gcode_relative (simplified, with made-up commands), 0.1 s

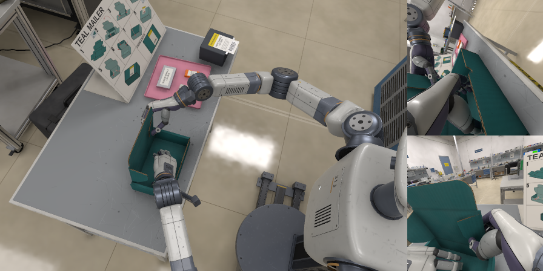R 677 -103 113, 7 77 -64, 99 3 15, 2, tips 16 39 120, 20 56 123, 4 56 123, -12 57 122, -28 59 109. L 616 -12 16, 45 -2 -89, -3 100 -4, 77, tips 12 0 124, 19 -92 125, 4 -92 125, -12 -93 121, -27 -91 109. Base. Camera 435 288 994, 7 -44 -89, -95 -30 7

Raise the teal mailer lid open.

T1 G91 G1 X0.0 Y0.0 Z0.0 A0.0 B0.0 C0.0 S0.0
T1 M100 (thumb) -0.2 2.5 -0.7
T1 M100 (index) 0.8 -1.6 -0.9
T2 G91 G1 X0.0 Y0.0 Z0.0 A0.0 B0.0 C0.0 S74.4
